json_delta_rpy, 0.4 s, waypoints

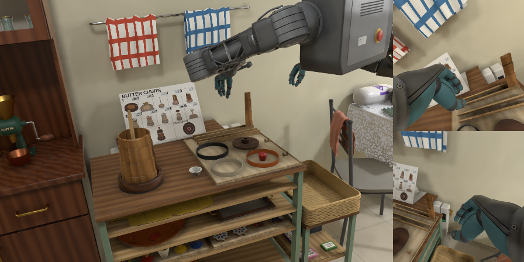R 397 -307 271, 16 38 -91, 92 -39 0, 24, tips 15 28 124, 24 66 125, 6 66 126, -10 41 66. L 577 5 259, 7 -1 -100, -98 18 -7, 23, tips 15 -28 125, 24 -65 125, 7 -66 125, -10 -40 66. Base. Camera -602 1123 749, 73 -57 -38, -64 -76 -8

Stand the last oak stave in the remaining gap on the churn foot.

{"right": {"position": {"x": -0.2, "y": 0.1, "z": 0.0}, "rotation": {"roll": 0.1, "pitch": 0.0, "yaw": 0.0}, "index": {"index_x": 0.0, "index_y": 0.1, "index_z": 0.0}, "ring": {"ring_x": 0.0, "ring_y": 0.0, "ring_z": 0.1}}, "left": {"position": {"x": 27.4, "y": -162.6, "z": 0.9}, "rotation": {"roll": 0.1, "pitch": -0.8, "yaw": -10.2}, "grip": 0.25, "thumb": {"thumb_x": 0.0, "thumb_y": -0.1, "thumb_z": 0.0}, "index": {"index_x": 0.0, "index_y": 0.1, "index_z": 0.0}, "middle": {"middle_x": 0.0, "middle_y": -0.9, "middle_z": 0.1}, "ring": {"ring_x": 0.0, "ring_y": -0.3, "ring_z": -0.3}}, "base": {"forward": 0.1, "left": 0.1, "turn_left": 0.0}}
